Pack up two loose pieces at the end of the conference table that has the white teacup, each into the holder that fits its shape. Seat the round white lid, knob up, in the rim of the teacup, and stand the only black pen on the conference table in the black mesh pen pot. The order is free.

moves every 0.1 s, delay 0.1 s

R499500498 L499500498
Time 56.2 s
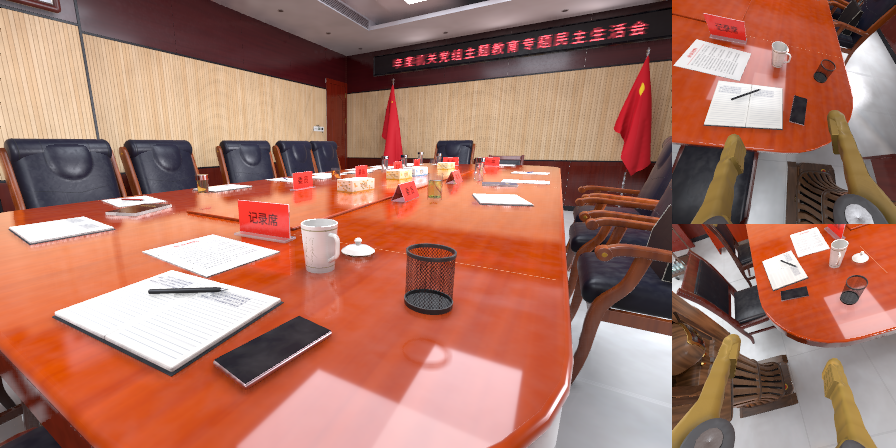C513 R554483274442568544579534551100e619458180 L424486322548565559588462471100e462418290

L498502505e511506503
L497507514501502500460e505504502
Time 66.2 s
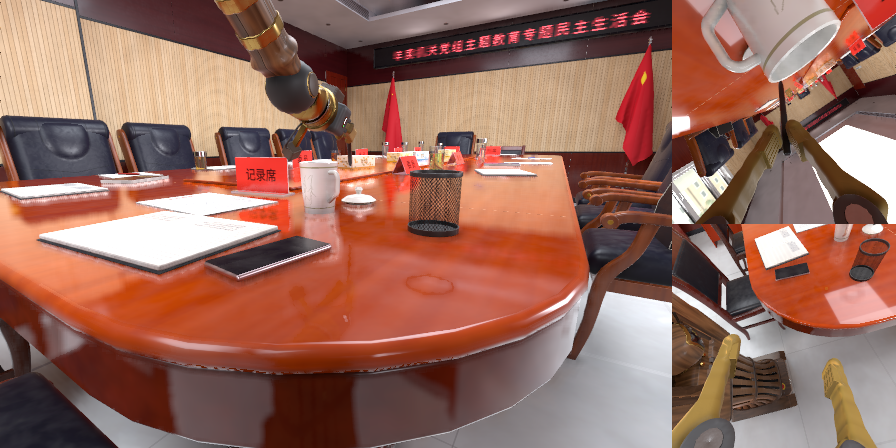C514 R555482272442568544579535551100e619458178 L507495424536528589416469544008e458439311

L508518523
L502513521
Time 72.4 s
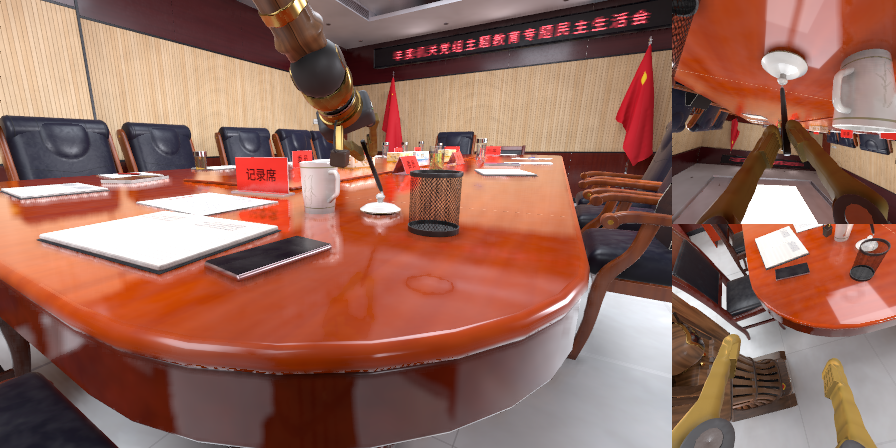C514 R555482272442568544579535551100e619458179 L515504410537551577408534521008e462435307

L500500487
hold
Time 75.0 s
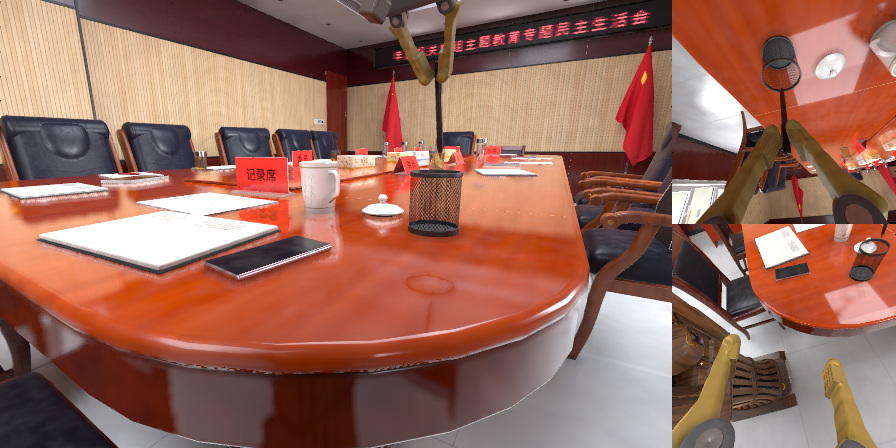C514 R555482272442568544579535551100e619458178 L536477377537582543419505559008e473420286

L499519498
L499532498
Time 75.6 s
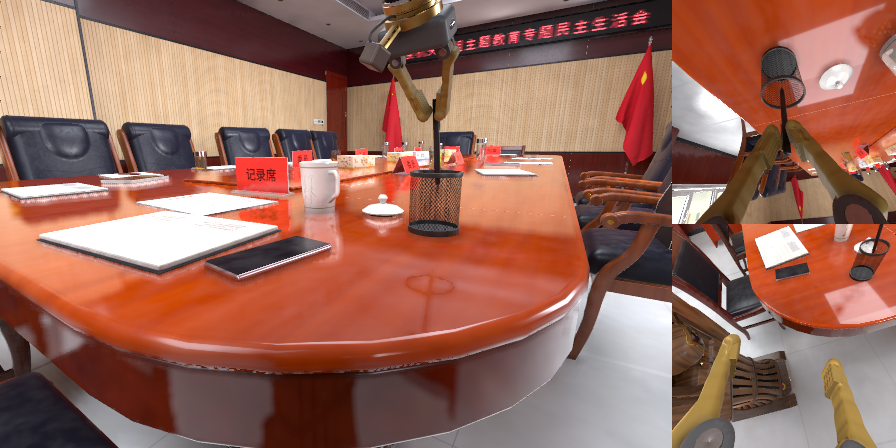C514 R555482272442568544579535551100e619458178 L536492377536582544419504559008e475422288

L501531501
L501522501
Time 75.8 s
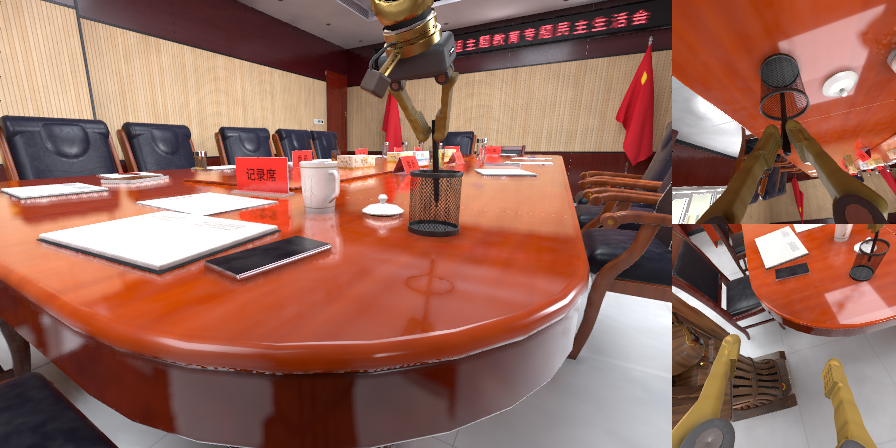C514 R555482272442568544579535551100e619458178 L537499378536583544419504559008e476425290

L500516501
L500511500
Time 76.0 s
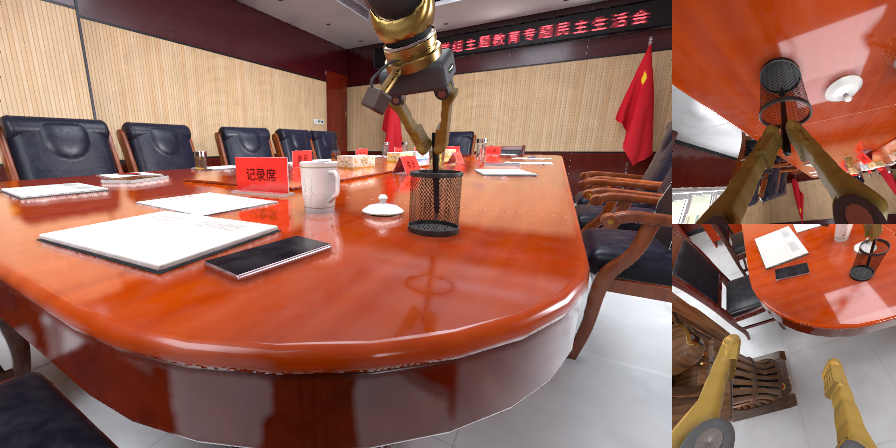C514 R555482272442568544579535551100e619458178 L537503378536583544419504559008e477426292

L500507500
L500504499
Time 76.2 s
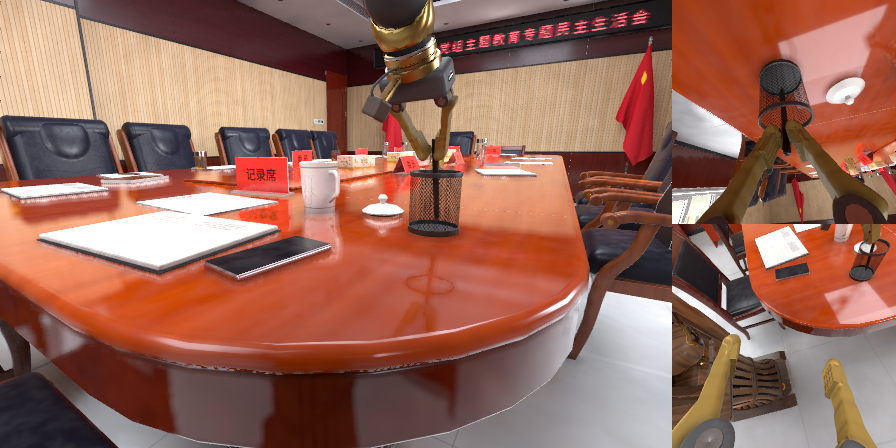C514 R555482272442568544579535551100e619458178 L537504378536583544419504559008e477427292

L499501499
hold
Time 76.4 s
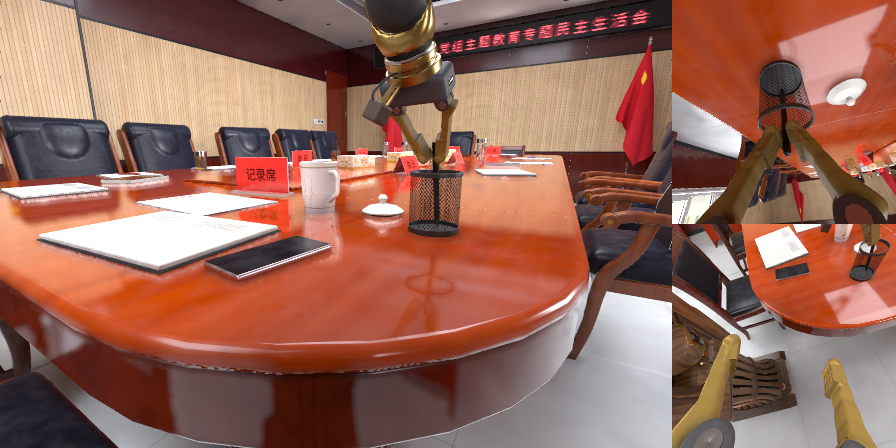C514 R555482272442568544579535551100e619458178 L537505379536583544419504559008e477428293

hold
hold
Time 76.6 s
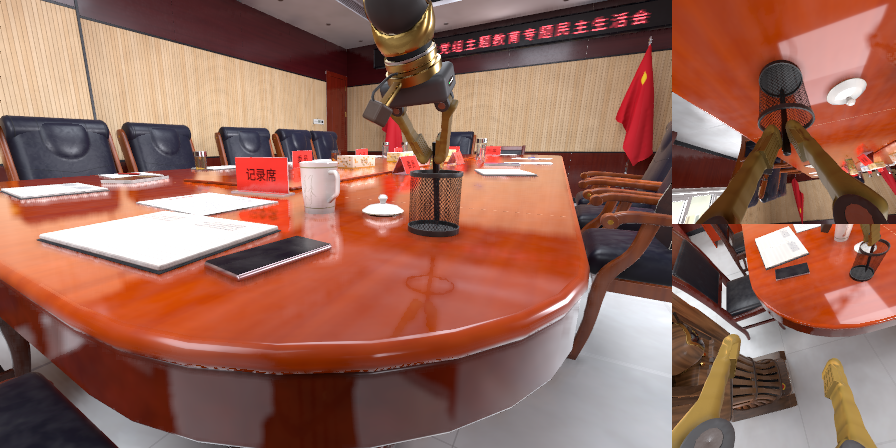C514 R555482272442568544579535551100e619458178 L537505379536582544419504559008e477428293

L498499498500500500524
hold
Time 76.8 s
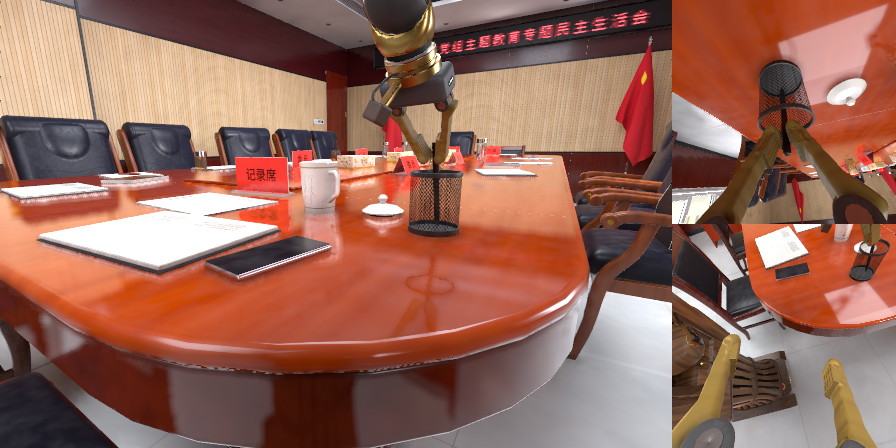C514 R555482272442568544579535551100e619458178 L537505379536582544419504559008e477428293

hold
L499499498
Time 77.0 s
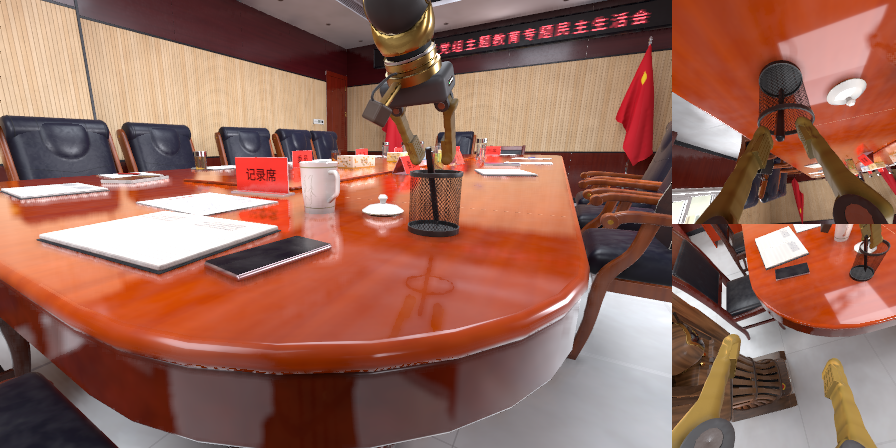C514 R555482272442568544579535551100e619458178 L537505379536583543419504559032e477428293

hold
hold
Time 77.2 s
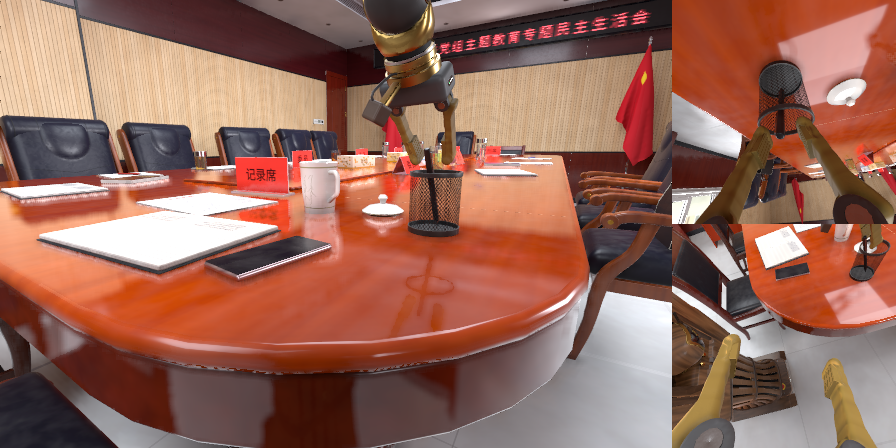C514 R555482272442568544579535551100e619458178 L537505379536583543419504559032e477428293

hold
hold
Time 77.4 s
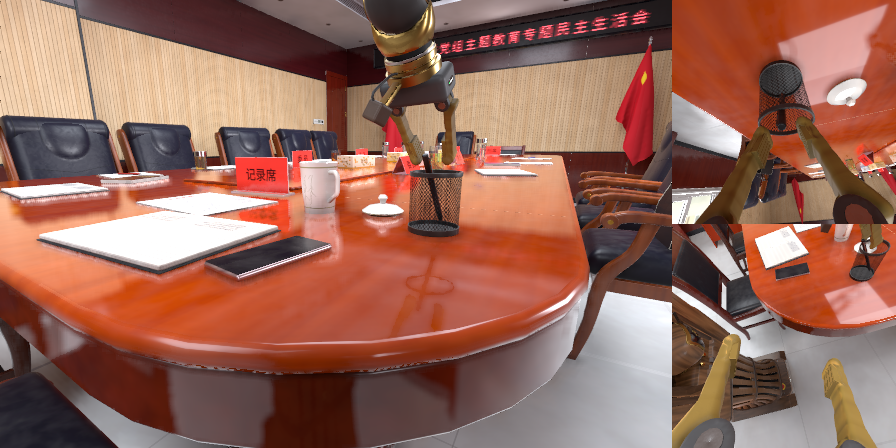C514 R555482272442568544579535551100e619458178 L537505379536583543419504559032e477428293

L499488499
L498478499501502501500e508510505
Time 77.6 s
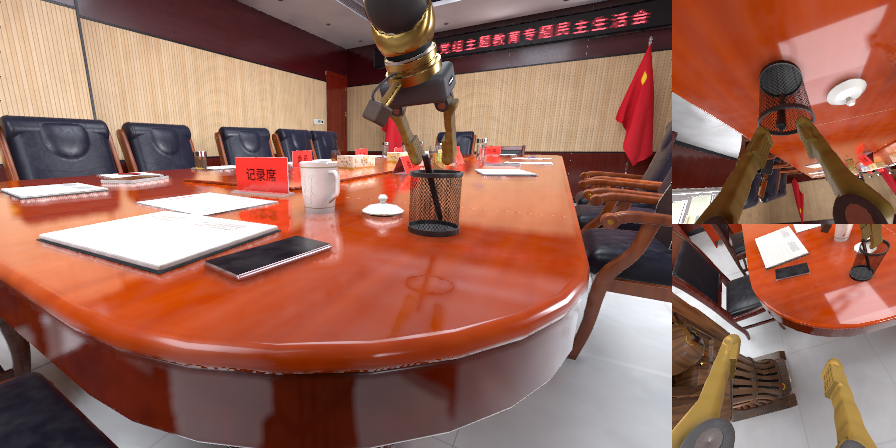C514 R555482272442568544579535551100e619458178 L537505379536583543419504559032e477428293

L497470501504509506500
L496471503508517512500
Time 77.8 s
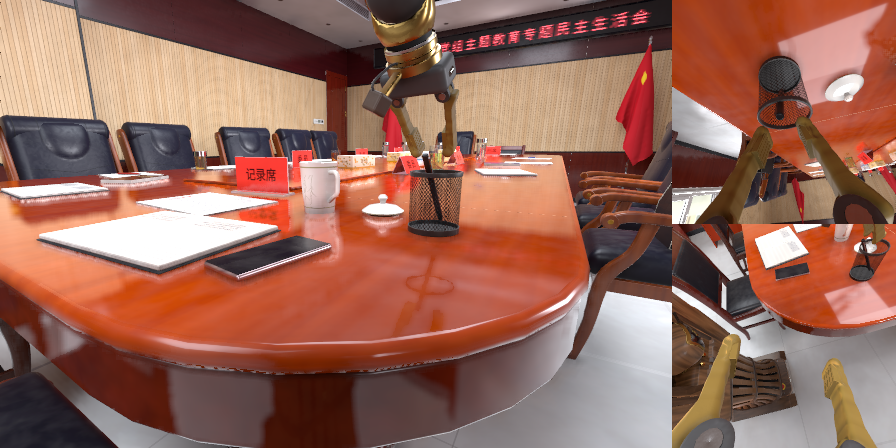C514 R555482272442568544579535551100e619458178 L537501379536583544420503560032e477427292

L495476507511525518500
L493482509513529521516
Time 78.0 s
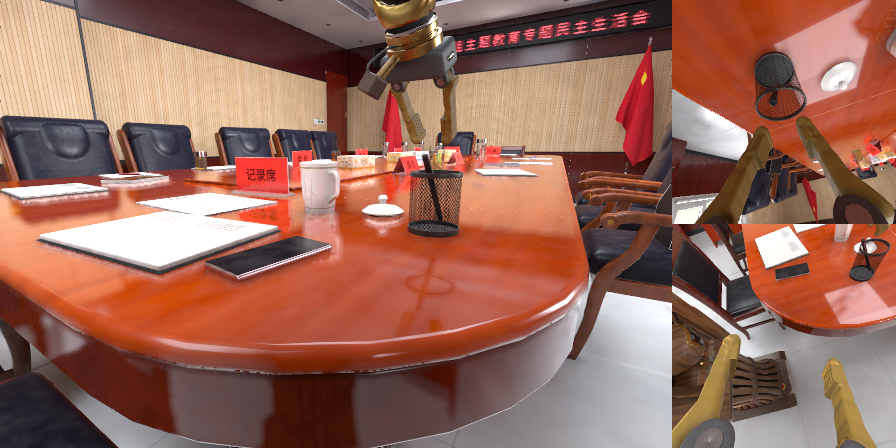C514 R555482272442568544579535551100e619458179 L537497380534583544427494568032e477426291

L492488509514530522500
L492492510514530522500
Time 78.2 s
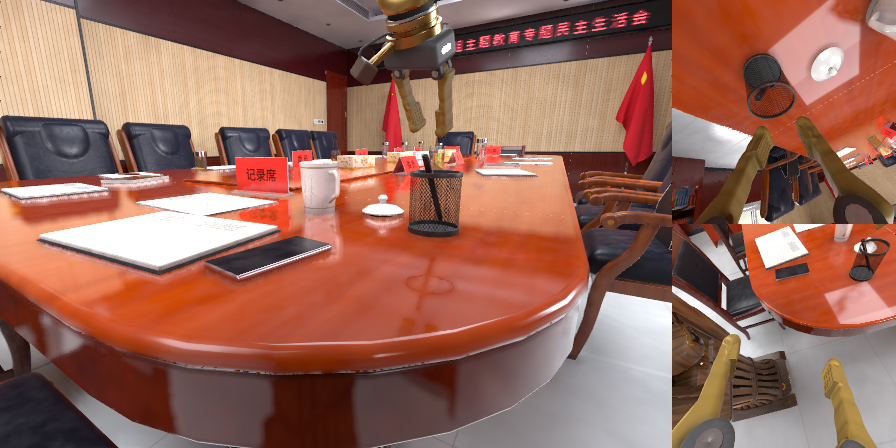C514 R555482272442568544579535551100e619458178 L536494382531584544442480579035e477427292

L492495510514530522500
L492498511514531522500
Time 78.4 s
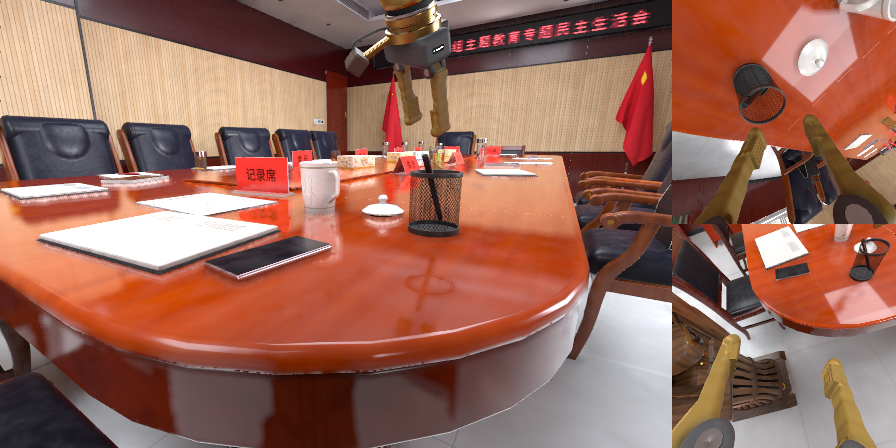C514 R555482272442568544579535551100e619458178 L535492383529584546460467585048e476427293

L491500511514531522500
L491501512514531522500
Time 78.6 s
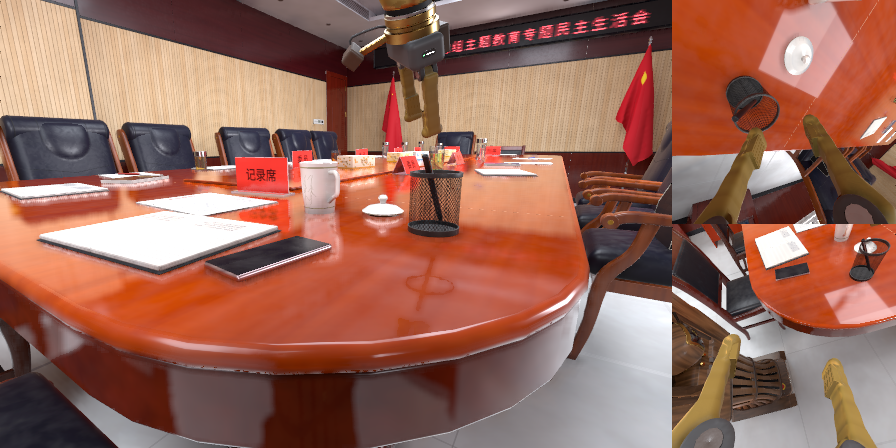C514 R555482272442568544579535551100e619458178 L534492386526584548481456588048e476428294

L492503512514531522500
L492504512514531522500
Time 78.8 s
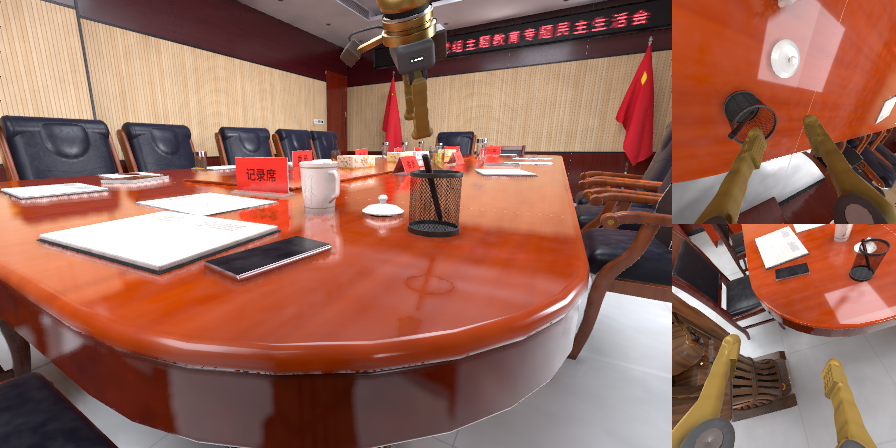C514 R555482272442568544579535551100e619458178 L533493388524583550503448585048e475429296

L492506512514531521500
L492506513514530521500
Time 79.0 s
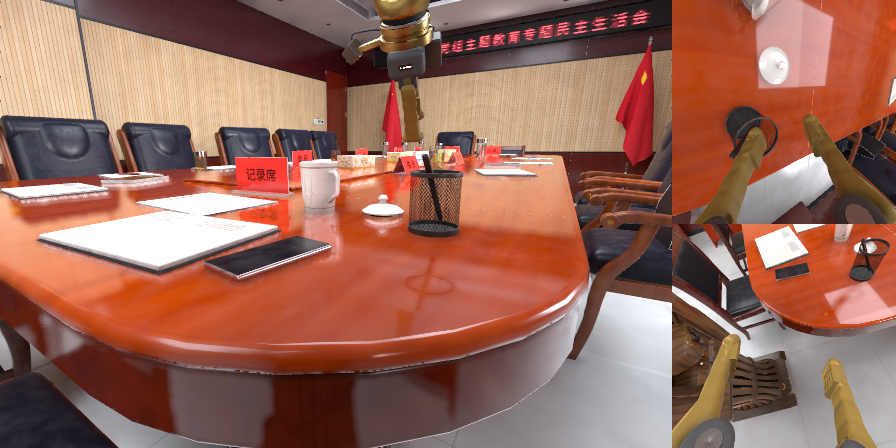C514 R555482272442568544579535551100e619458178 L532494390523582552525443579048e475431297

L492507514514530521500
L493509514514531522500
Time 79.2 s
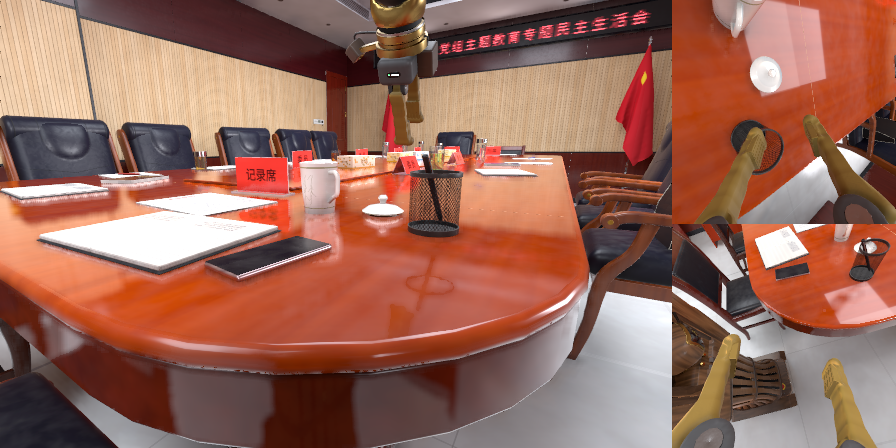C514 R555482272442568544579535551100e619458178 L530495393522581555545442568048e473431299

L492509514515531522500
L492510514515531522500
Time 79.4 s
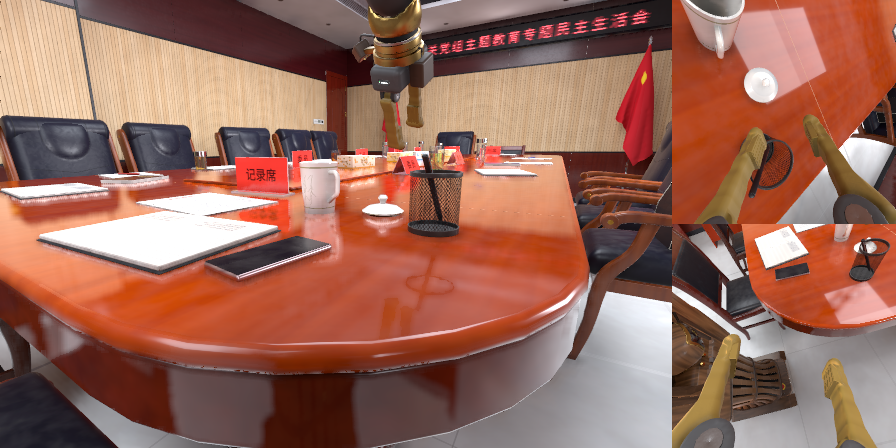C514 R555482272442568544579535551100e619458178 L530496396522579557564444553048e473433301

L492511514515531522500
L493512514514531522500
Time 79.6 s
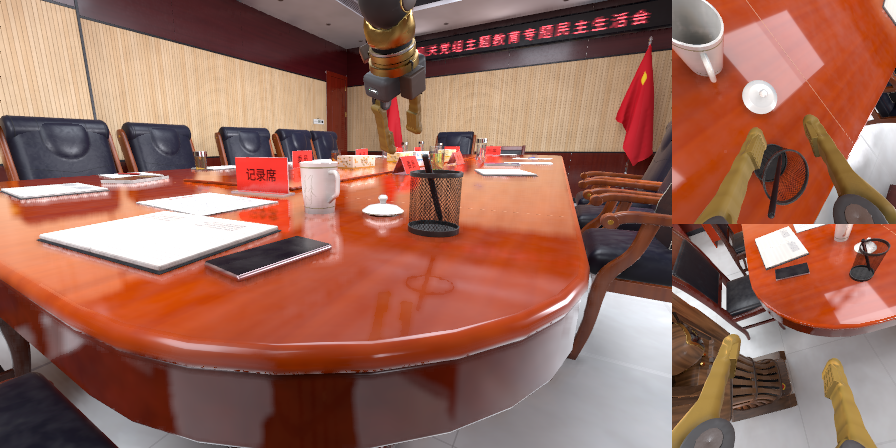C514 R555482272442568544579535551100e619458178 L528498399523577560579450536048e472434302

L493514515514531522500
L493515516514530521500
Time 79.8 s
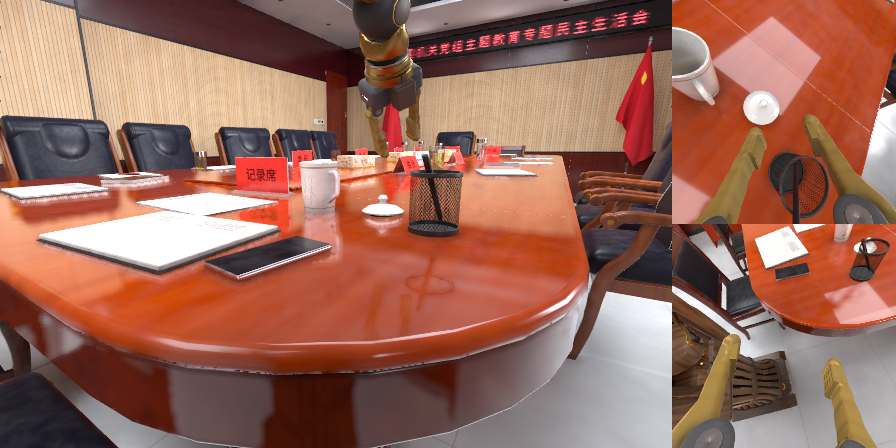C514 R555482272442568544579535551100e619458178 L527500402524575561590459516048e470436304

L493516518514531521500
L493518518514530521500
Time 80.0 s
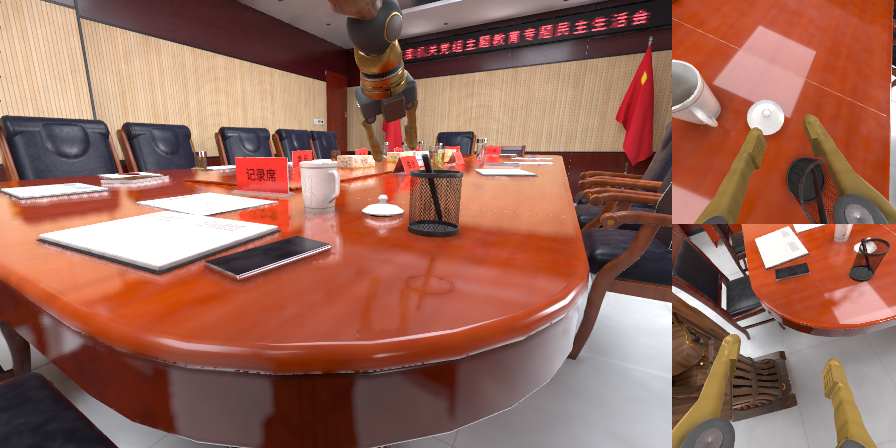C514 R555482272442568544579535551100e619458178 L526503405525573563595470497048e469439307

L494520519514530521500
L495522519513527519500
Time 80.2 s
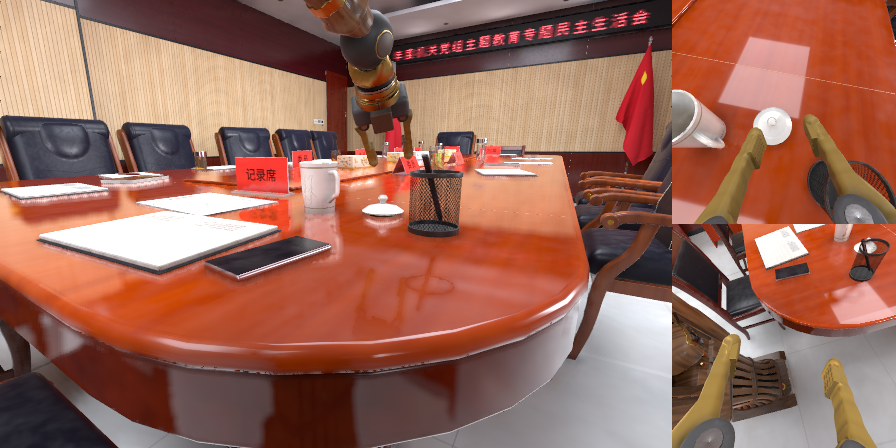C514 R555482272442568544579535551100e619458178 L526506409528572564596483478048e467443310

L496523521509519513500
L496524520505510507500
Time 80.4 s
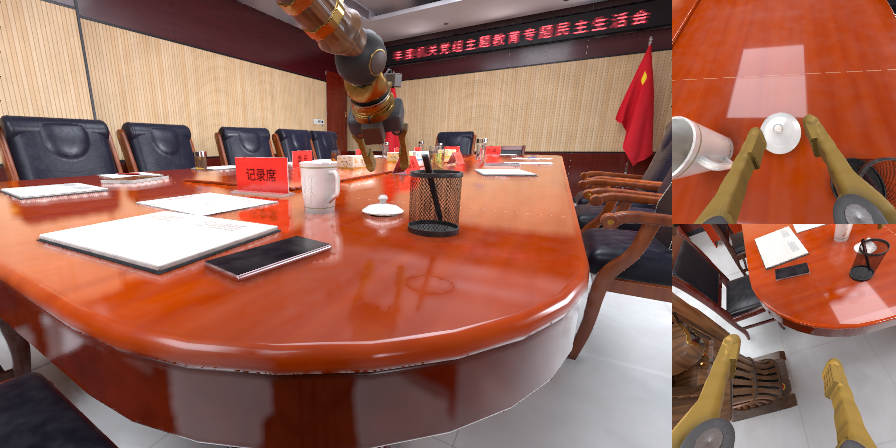C514 R555482272442568544579535551100e619458178 L525510413530571564592495462048e465448314

L497520515
L497515508
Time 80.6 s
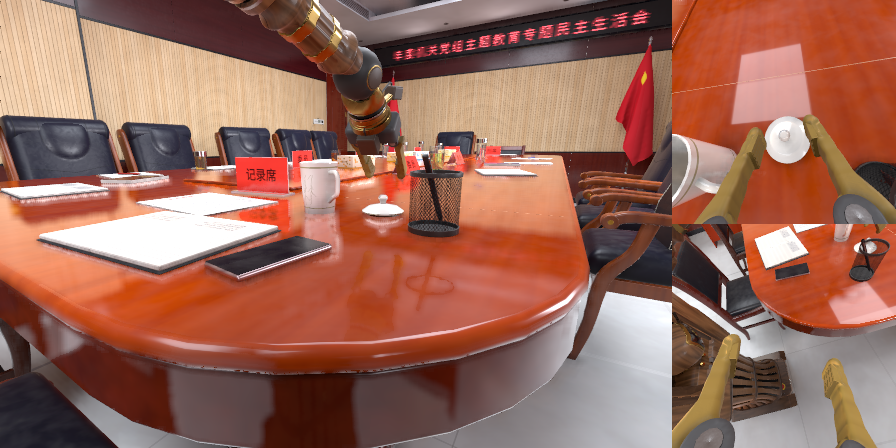C514 R555482272442568544579535551100e619458178 L525515417530570564590500457048e465455317

L497508501
hold
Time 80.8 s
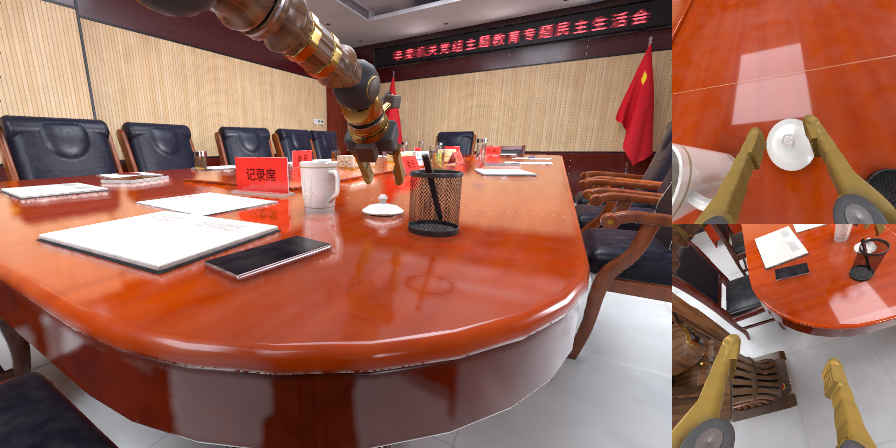C514 R555482272442568544579535551100e619458178 L525517420530570564590500457048e466461318

hold
hold
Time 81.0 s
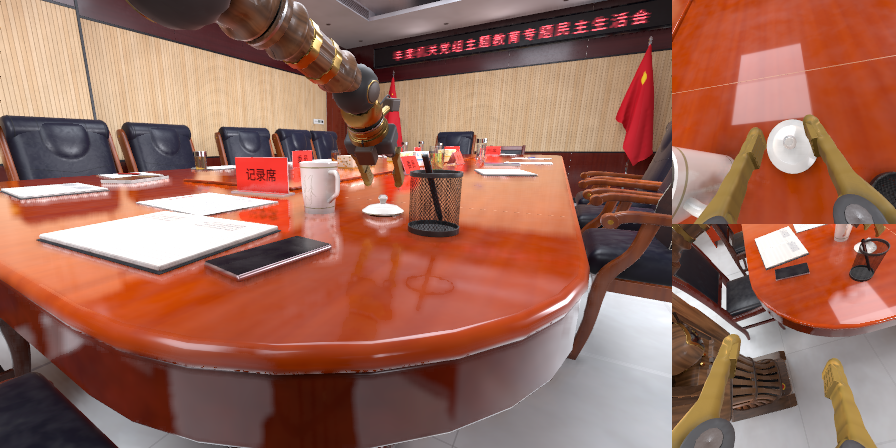C514 R555482272442568544579535551100e619458178 L525518421531570564590500457048e467464319

hold
hold
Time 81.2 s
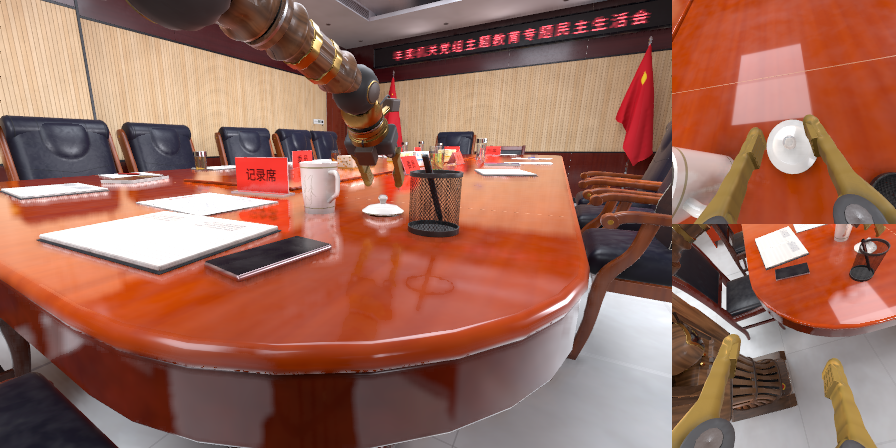C514 R555482272442568544579535551100e619458178 L525518421531570564590500457048e467464319

hold
hold
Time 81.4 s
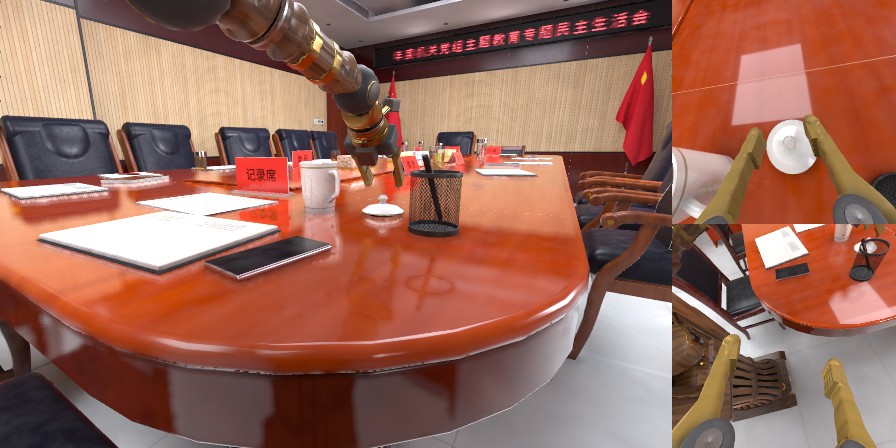C514 R555482272442568544579535551100e619458178 L525518421531570564590500457048e467464319

hold
L497497491
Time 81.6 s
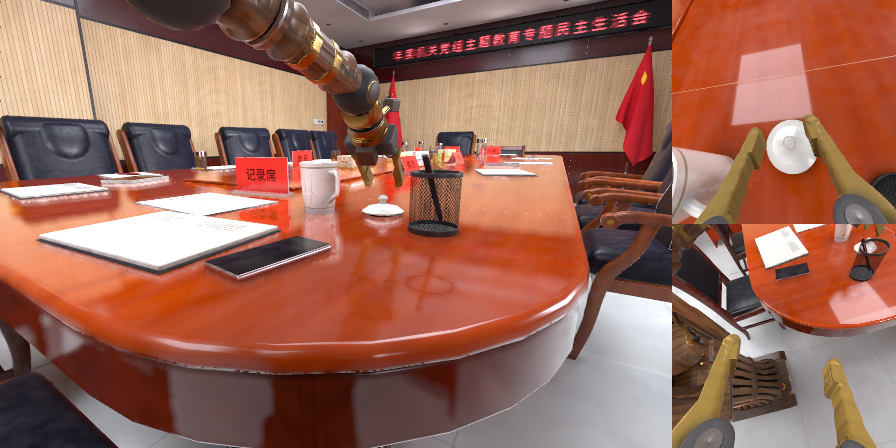C514 R555482272442568544579535551100e619458178 L525518421531570564590500457048e467464319

hold
hold
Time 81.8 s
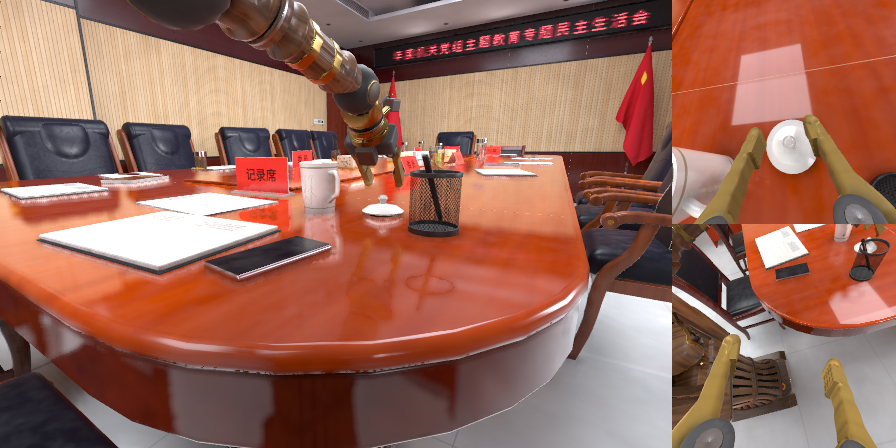C514 R555482272442568544579535551100e619458178 L525518420531570564590500457048e467463319

hold
hold
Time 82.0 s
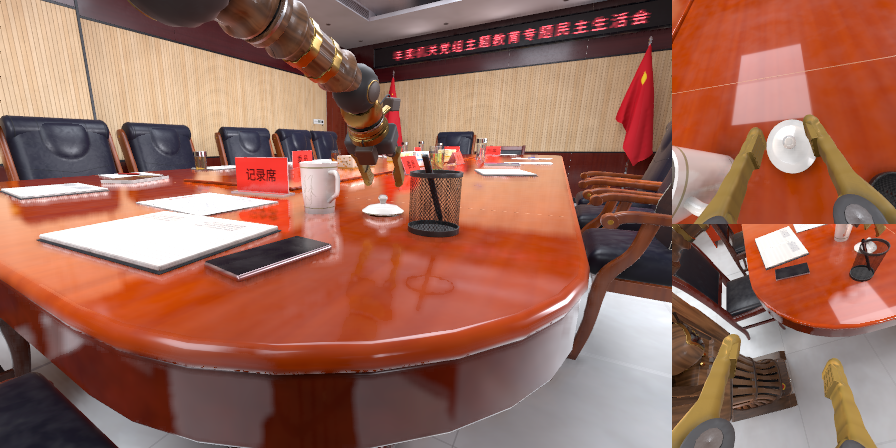C514 R555482272442568544579535551100e619458178 L525518420531570564590500457048e467463319

L498506492502500499500
L498515492504500498500
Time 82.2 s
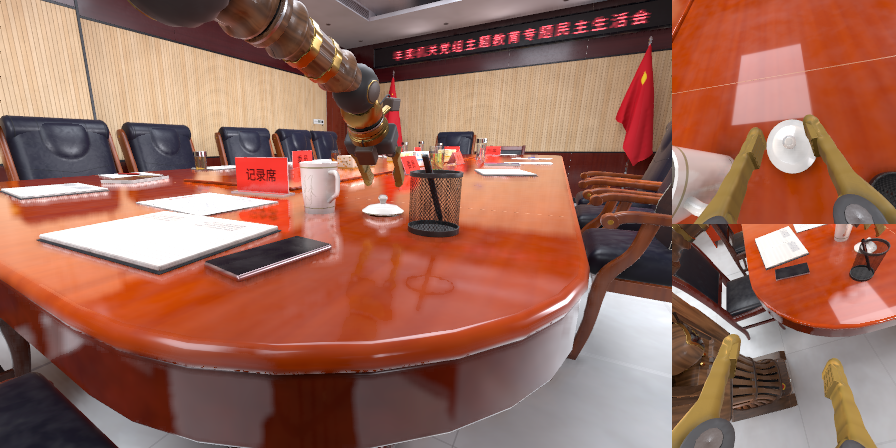C514 R555482272442568544579535551100e619458178 L525518420531570564590500457048e467463319

L498520492
L498519492
